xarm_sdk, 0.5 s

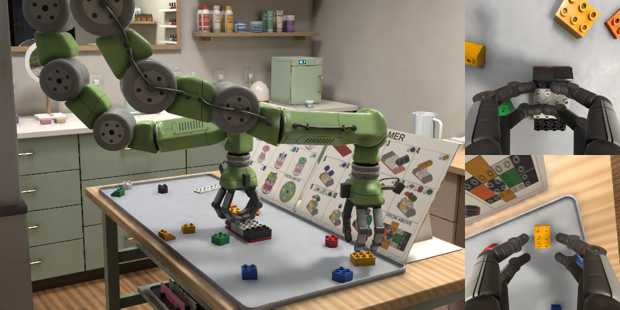R 612 -335 878, 0 1 -100, -35 -94 -1, 42, tips 18 -29 147, 18 29 146, -18 29 146, -18 -29 146. L 474 -23 853, 0 0 -100, 100 -1 0, 19, tips 18 18 131, 18 -17 131, -18 -6 129, -18 6 129. Base. Camera -249 -1289 1348, 48 85 -21, 87 -49 0
right.set_servo_cartesian([612.0, -334.7, 877.7, -179.6, 0.2, -20.4])
right.set_gripper_position(284)
right.move_thumb(18.4, -29.1, 146.6)
right.move_index(18.4, 29.0, 146.3)
right.move_middle(-18.4, 28.7, 146.2)
right.move_ring(-18.4, -29.2, 146.1)
left.set_servo_cartesian([473.5, -22.7, 853.3, 179.8, -0.1, 89.2])
left.set_gripper_position(127)
left.move_thumb(18.5, 17.5, 130.9)
left.move_index(18.4, -17.4, 130.9)
left.move_middle(-18.4, -5.9, 129.5)
left.move_ring(-18.4, 5.8, 129.4)
base.move(0.0, 0.0, 0.0)

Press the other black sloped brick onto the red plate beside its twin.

right.set_servo_cartesian([617.8, -336.4, 849.6, -179.6, 0.3, -19.8])
right.set_gripper_position(283)
right.move_thumb(18.4, -29.8, 146.4)
right.move_index(18.4, 28.8, 146.3)
right.move_middle(-18.4, 29.0, 146.2)
right.move_ring(-18.4, -29.3, 146.1)
left.set_servo_cartesian([472.6, -22.4, 847.6, 179.9, 0.0, 89.4])
left.set_gripper_position(28)
left.move_thumb(18.4, 8.6, 125.9)
left.move_index(18.4, -3.4, 123.9)
left.move_middle(-18.4, 4.1, 123.4)
left.move_ring(-18.4, -4.1, 123.4)
base.move(0.0, -0.1, 0.0)
